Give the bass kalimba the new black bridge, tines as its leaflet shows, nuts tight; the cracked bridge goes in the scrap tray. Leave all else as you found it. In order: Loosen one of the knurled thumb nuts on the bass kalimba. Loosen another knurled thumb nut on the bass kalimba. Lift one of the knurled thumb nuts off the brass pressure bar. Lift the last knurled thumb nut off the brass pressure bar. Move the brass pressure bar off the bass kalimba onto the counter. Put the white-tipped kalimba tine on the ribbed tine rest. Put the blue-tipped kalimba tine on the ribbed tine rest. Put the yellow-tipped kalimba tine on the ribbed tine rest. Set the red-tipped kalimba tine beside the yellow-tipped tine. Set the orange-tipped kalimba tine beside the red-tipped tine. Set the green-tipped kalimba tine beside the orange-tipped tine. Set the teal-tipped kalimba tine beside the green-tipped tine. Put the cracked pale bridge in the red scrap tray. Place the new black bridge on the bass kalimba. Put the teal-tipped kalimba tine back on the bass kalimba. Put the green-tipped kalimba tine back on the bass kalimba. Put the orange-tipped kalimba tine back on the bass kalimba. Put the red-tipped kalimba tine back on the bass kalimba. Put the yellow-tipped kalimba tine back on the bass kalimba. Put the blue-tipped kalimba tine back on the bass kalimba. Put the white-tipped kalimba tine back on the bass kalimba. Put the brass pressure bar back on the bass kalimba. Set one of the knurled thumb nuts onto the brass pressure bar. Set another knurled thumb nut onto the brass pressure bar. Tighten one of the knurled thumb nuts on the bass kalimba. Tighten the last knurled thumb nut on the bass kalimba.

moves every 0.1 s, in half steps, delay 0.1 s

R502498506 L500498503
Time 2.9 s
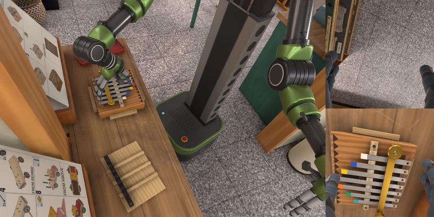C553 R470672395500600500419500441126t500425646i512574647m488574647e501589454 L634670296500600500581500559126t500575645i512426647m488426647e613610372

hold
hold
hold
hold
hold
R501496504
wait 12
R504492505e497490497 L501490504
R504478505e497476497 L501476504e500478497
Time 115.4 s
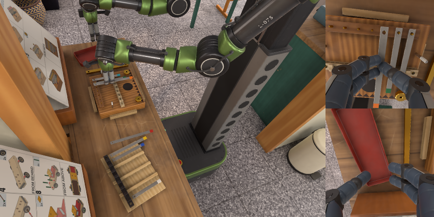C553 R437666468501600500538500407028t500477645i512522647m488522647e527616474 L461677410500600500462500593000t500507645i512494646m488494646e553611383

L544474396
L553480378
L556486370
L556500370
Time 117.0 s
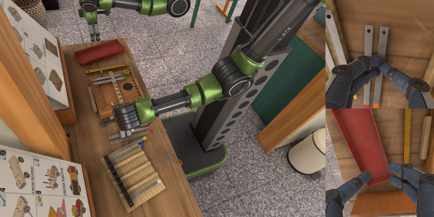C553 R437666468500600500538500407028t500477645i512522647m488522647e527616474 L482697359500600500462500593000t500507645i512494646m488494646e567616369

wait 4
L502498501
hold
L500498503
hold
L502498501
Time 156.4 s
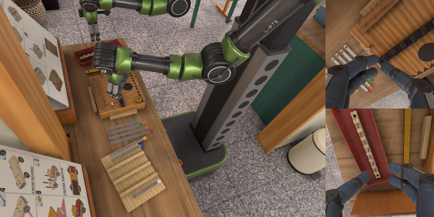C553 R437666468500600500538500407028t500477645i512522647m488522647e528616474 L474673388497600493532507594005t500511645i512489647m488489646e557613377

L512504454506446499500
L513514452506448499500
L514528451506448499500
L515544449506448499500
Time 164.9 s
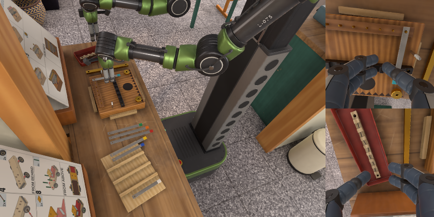C553 R437666468500600500538500407028t500477645i512522647m488522647e528616474 L462677410500600500462500593006t500512645i512489647m488489646e554611383

L555478369
L555482369
L554494373
L551508381
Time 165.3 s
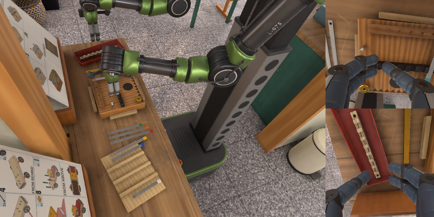C553 R437666468500600500538500407028t500477645i512522647m488522647e528616474 L470674390500600501462499593006t500512645i512489647m488489646e563615376

L546534390
L542558399
L536572410
L533574422
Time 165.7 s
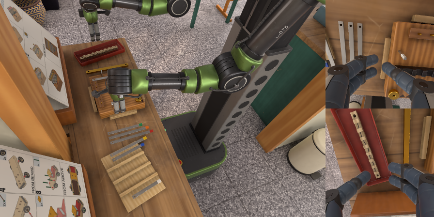C553 R437665468500600500538500407028t500477645i512522647m488522647e528616474 L476679375500600501462499593006t500512645i512489647m488489646e567616373

L525560439
L520546455
L513526475
hold
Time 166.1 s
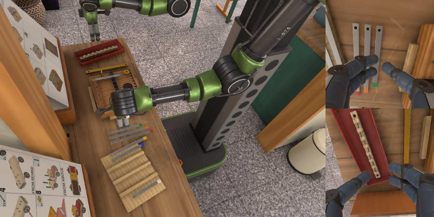C553 R437665468500600500538500407028t500477645i512522647m488522647e528616474 L480689365500600501462499593006t500512645i512489647m488489646e568616371

L504504495
hold
hold
hold
L502510501
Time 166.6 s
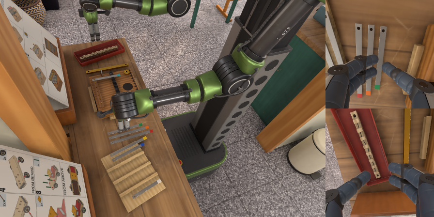C553 R437666468500600500538500407028t500477645i512522647m488522647e528616474 L480690364500600500462500593006t500512645i512489647m488489646e568616370

L503522502499500502500
L503532502
L503534500
L503532500
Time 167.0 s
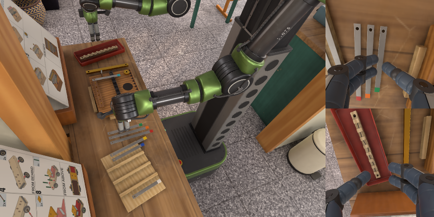C553 R437666468500600500538500407028t500477645i512522647m488522647e528616474 L480693364500600500462500593006t500512645i512489647m488489646e568616370

L503528500
hold
hold
L502502501
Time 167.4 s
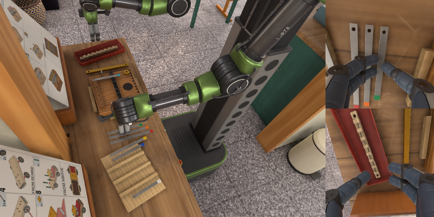C553 R437666468500600500538500407028t500477645i512522647m488522647e528616474 L480698364500600500462500593006t500512645i512489647m488489646e567616370

Lt500497500i500504500m500504500
Lt500496500i500505500
Li500505500m500505500
Lt500496500i500504500m500505500
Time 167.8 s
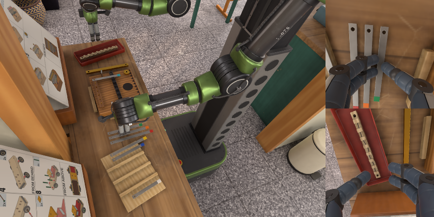C553 R437665468500600500538500407028t500477645i512522647m488522647e528616474 L480698364500600500462500593001t500510645i512492647m488491647e566616370

Lt500499500i500501500m500501500
Lt500496498i500504498m500503498
Lt500493497i500507497m500505498
Lt500491496i500508497m500507497
L503500500
hold
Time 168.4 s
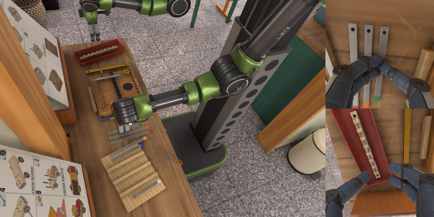C553 R437666468500600500538500407028t500477645i512522647m488522647e528616474 L480698364500600500462500593000t500508645i512495647m488495646e567616370

hold
L502486501
L499468504
L494446518
L488428533
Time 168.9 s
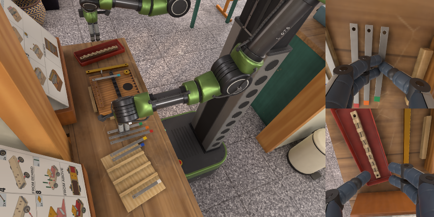C553 R437666468500600500538500407028t500477645i512522647m488522647e528616474 L480695365500600500462500593000t500508645i512495647m488495646e567616370

L481414553
L475406568
L471408576
L469418582
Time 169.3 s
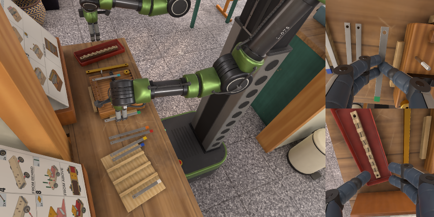C553 R437665468500600500538500407028t500477645i512522647m488522647e528616474 L477683373500600500462500593000t500508645i512495647m488495646e568616372

L465442588
L462466599
L456490610
L455508618
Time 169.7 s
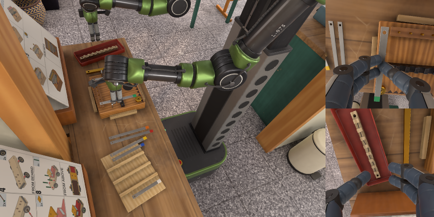C553 R437666468500600500538500407028t500477645i512522647m488522647e528616474 L470674389500600499462501593000t500508645i512495647m488495646e563615376

L454520620
L454526620
L458526611
L463524597
